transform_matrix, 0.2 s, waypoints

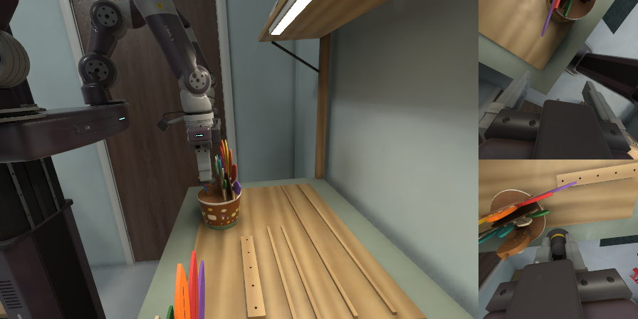R 400 -75 213, 1 0 -100, 6 -100 0, 26. L 366 228 242, -12 -32 -94, -86 -43 25, 94. Base. Camera 474 -621 413, 2 96 -30, 100 -5 -6
right matrix: 0.998 0.062 0.006 0.400 0.062 -0.998 -0.004 -0.075 0.006 0.005 -1.000 0.213; gripper: 0.026
left matrix: 0.488 -0.865 -0.118 0.366 -0.844 -0.434 -0.315 0.228 0.221 0.253 -0.942 0.242; gripper: 0.094
base: 0.000 0.000 0.000

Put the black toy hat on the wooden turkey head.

right matrix: 0.999 0.045 -0.004 0.396 0.045 -0.999 -0.006 -0.034 -0.004 0.006 -1.000 0.253; gripper: 0.000
left matrix: 0.488 -0.865 -0.117 0.366 -0.844 -0.434 -0.315 0.228 0.221 0.253 -0.942 0.242
